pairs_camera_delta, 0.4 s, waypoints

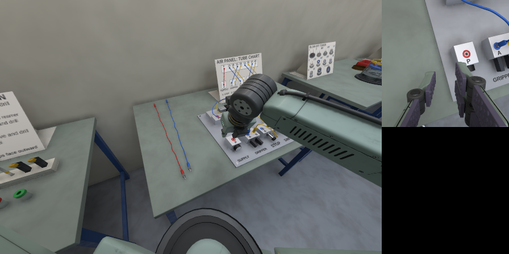R 149 23 496, 8 35 93, 98 -20 -1, 26. Base. Camera 1354, 0 -72 -69

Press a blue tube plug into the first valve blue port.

position x=-149 y=+57 z=+23 rotation rx=-27.2 ry=-2.9 rz=-6.5 grip=+1 | base forward=+0 left=+0 turn_left=+0.0
